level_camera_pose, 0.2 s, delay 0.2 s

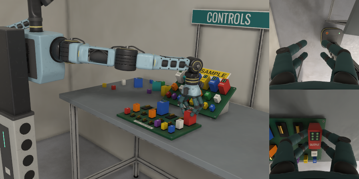R 269 465 1228, 2 100 -2, 70 -3 -71, 26, tips 18 -19 130, 19 23 131, -19 22 131, -19 -20 130. L -611 320 1833, 0 100 0, 77 0 -63, 34, tips 19 25 131, 19 -25 131, -19 -25 131, -19 25 131. Base. Camera 541, 1 28 96, 100 -2 0
R567616557502600498570497429026t500500500i500500500m500500500r500500500 L347580708500600500577500437034t500500500i500500500m500500500r500500500 B500500500

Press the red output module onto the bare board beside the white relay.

R567612557502600498570498429033t500496500i500503500m500503500r500496500 L348580708500600500577500437035r500500499
